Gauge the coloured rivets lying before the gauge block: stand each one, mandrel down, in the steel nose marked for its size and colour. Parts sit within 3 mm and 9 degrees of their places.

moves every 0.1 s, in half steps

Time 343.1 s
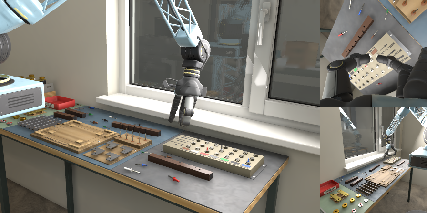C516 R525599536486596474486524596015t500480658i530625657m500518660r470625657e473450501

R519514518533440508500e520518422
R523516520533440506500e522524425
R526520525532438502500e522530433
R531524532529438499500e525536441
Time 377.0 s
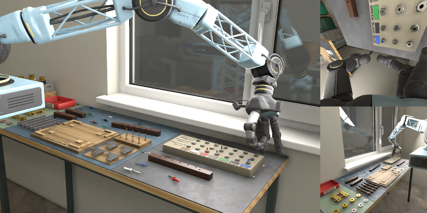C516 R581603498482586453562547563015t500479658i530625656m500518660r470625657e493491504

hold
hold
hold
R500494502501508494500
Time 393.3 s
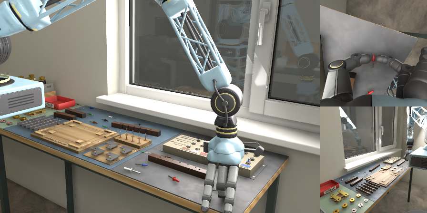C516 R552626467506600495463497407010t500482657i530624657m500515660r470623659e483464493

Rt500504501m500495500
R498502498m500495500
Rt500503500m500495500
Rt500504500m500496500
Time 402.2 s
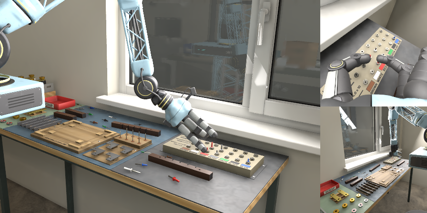C516 R544604530579561490496490401014t500480658i530624657m500518660r470616665e457453545

R408494459500488547500
R389502452499486553500
R381508448498484555500r500506495
R380512446497482552500
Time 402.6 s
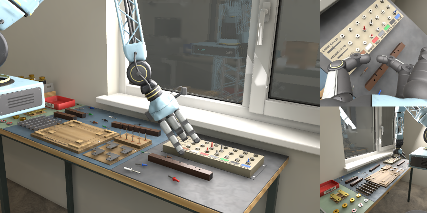C516 R525605522558581495508489401014t500480658i530624657m500518660r470616664e452438529

R382516446497482552500
R381520448496480554500r500505496
R389524452497478552500r500505496
R400528456497480548500r500505496
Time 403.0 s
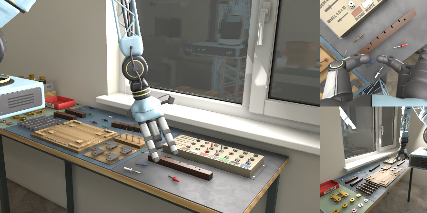C516 R499610510524597499526492404014t500480658i530624657m500518660r470622660e451431512

R419526467497482540500r500504496
R441524479497484530500
R463516489499490518500r500503497
R485508495500496510500
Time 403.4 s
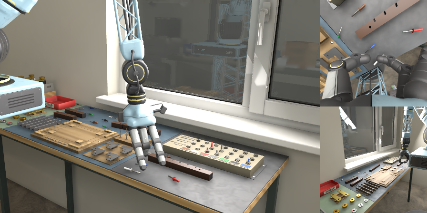C516 R487614506507600499536496407014t500480658i530624657m500518660r470622660e455432506

R494502497r500505496
hold
Rr500502498
R502502500
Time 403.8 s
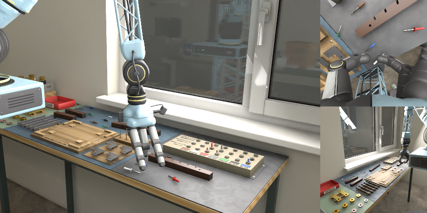C516 R487614506506600499536497407014t500480658i530624657m500518660r470625657e455433505

R509512504
R517524507500498500500
R523530508
R523530508
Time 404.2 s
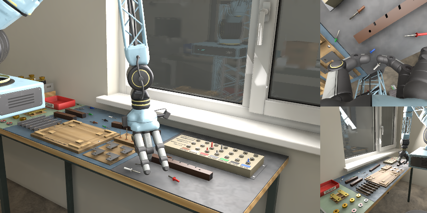C516 R491619507506600499537497407014t500480658i530624657m500518660r470625657e459436506

R513530504
R506530501
R500526498
R500520500
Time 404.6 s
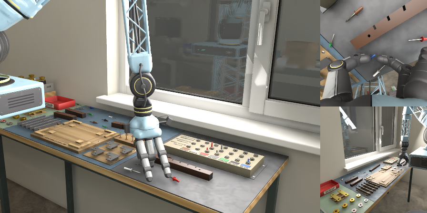C516 R492625507506600499537497407014t500480658i530624657m500518660r470625657e464442507

R498516500
R500512500
R500506500
hold
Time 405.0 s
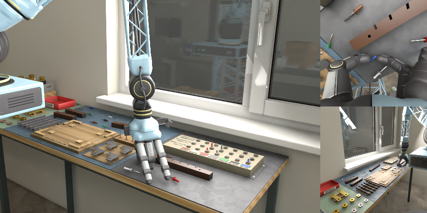C516 R492626508506600499537497407014t500481657i530624657m500518660r470625657e466443507

hold
Rt500499501
Rt500502501m500497500
R500502498t500504501m500495500
R501502496m500495500
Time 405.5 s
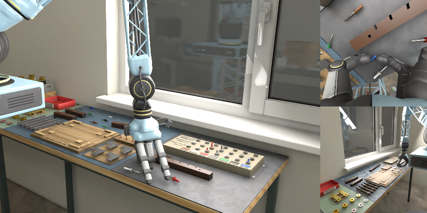C516 R492626508506600499537497407010t500482657i530624657m500515660r470625657e466443507

Rt500504500m500495500
Rt500503500m500495500
Rt500503500m500495500
Rt500503501m500496500
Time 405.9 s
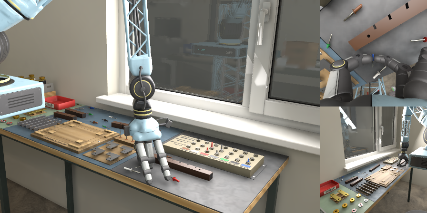C516 R492626507506600499537497407001t500486657i530624657m500510660r470625657e466443506

Rt500499500m500499499
Rt500500499i500498502m500497498r500498502
Rt500501499i500494505m500496497r500494505
Rt500502499i500493506m500496498r500493506
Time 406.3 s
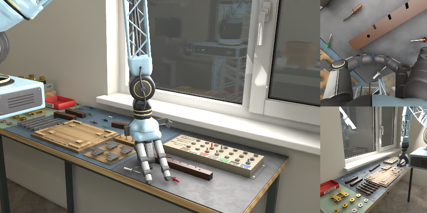C516 R492626507506600499537497407000t500486657i530622659m500508659r470623659e466444506

Ri500493505r500493505
R498498500i500493505r500493505
R498492500i500494505r500493505
R498482500i500493504r500492505
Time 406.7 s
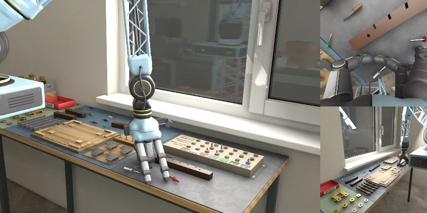C516 R492626507506600499537497407000t500486657i530614666m500507659r470615665e466443507

R500474500t500502499i500496503m500496498r500492505
R500476500t500503499i500498501m500495498r500493505
R500486500i500494503r500494504
Rt500504499i500494504m500494497r500492505
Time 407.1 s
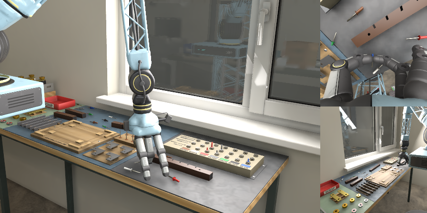C516 R492621507506600499537497407000t500487657i530608670m500507659r470606671e462439506

Ri500492504
Rt500504498i500493504m500493496r500494503
R504498501500500498500t500504498
R518488501502498490500i500495502r500497501
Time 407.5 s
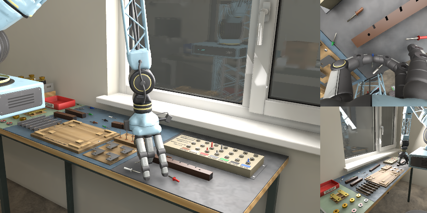C516 R492621507506600499537497407000t500487657i530599674m500507659r470598675e462439506

R538478503504496480500r500496501
R564472503505496472500
R591472504508498469500i500498501
R613472504510500465500e505500470
